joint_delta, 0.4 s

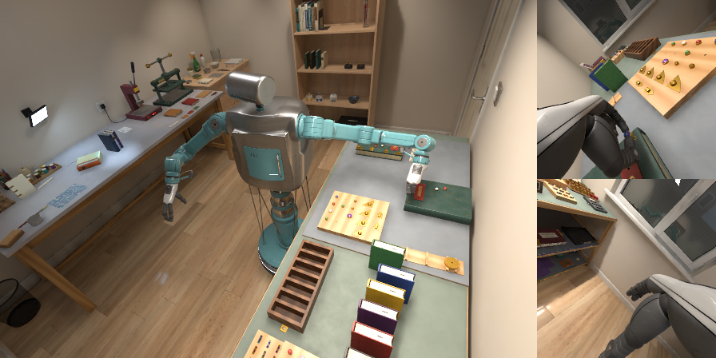R joints 25 54 -12 124 43 -86 34, 464 -326 128, 0 0 -100, 100 0 0, 96, tips 15 -12 123, 21 106 124, 4 106 125. L joints -48 35 85 82 96 -87 -69, 78 667 90, 4 -1 -100, -99 12 -4, 2, tips 18 -33 106, 18 -58 108, 7 -44 67. Torso joints 329. Base. Camera 1102 554 1014, -67 -38 -63, -37 92 -15

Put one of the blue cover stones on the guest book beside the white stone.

L495612546205471534438498t500500499i501503499m500500500 B500500500
